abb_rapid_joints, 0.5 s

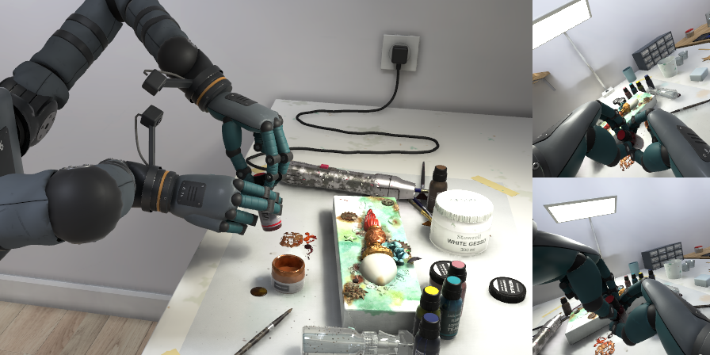R joints 102 -2 -108 112 -161 102 -10, 470 125 89, 69 55 -47, 72 -60 35, 20, tips 16 26 125, 23 60 125, 7 61 126, -10 43 56, -22 41 51. L joints -26 125 39 126 73 -37 69, 460 136 121, 26 -21 -94, -93 20 -30, 15, tips 16 -30 124, 25 -60 126, 6 -58 124, -10 -43 56, -22 -42 51. Torso joints 487. Camera 620 -709 548, -16 88 -44, 98 19 1
T_ROB_R: MoveAbsJ [101.5,-1.7,-108.3,112.5,-161.0,102.3,-10.3], vmax, fine, tool0;
T_ROB_R: g_MoveTo 20.1;
T_ROB_R: Set_thumb [16.3,25.5,124.7];
T_ROB_R: Set_index [22.5,59.8,125.5];
T_ROB_R: Set_middle [7.1,61.5,125.5];
T_ROB_R: Set_ring [-10.1,43.0,55.8];
T_ROB_R: Set_little [-21.7,41.4,51.2];
T_ROB_L: MoveAbsJ [-26.5,124.6,39.1,126.3,73.4,-36.8,69.2], vmax, fine, tool0;
T_ROB_L: g_MoveTo 14.6;
T_ROB_L: Set_thumb [16.2,-29.5,124.0];
T_ROB_L: Set_index [24.5,-60.1,125.5];
T_ROB_L: Set_middle [6.5,-58.1,124.5];
T_ROB_L: Set_ring [-10.2,-42.6,55.8];
T_ROB_L: Set_little [-21.9,-41.6,51.2];
Set_torso [486.8];

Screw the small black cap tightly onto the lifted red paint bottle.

T_ROB_R: MoveAbsJ [101.4,-1.7,-108.5,112.4,-161.2,102.2,-10.2], vmax, fine, tool0;
T_ROB_R: g_MoveTo 5.4;
T_ROB_R: Set_thumb [19.0,61.1,111.3];
T_ROB_R: Set_index [20.3,42.7,118.5];
T_ROB_R: Set_middle [5.4,43.7,116.9];
T_ROB_R: Set_ring [-10.2,43.3,55.5];
T_ROB_R: Set_little [-21.1,40.9,51.6];
T_ROB_L: MoveAbsJ [-36.6,117.4,46.9,115.6,112.9,-30.5,-3.1], vmax, fine, tool0;
T_ROB_L: g_MoveTo 0.0;
T_ROB_L: Set_thumb [16.2,-43.4,120.0];
T_ROB_L: Set_index [22.7,-51.8,122.7];
T_ROB_L: Set_middle [6.2,-53.5,122.5];
T_ROB_L: Set_ring [-10.3,-43.5,55.3];
T_ROB_L: Set_little [-21.1,-40.8,51.8];
Set_torso [487.8];
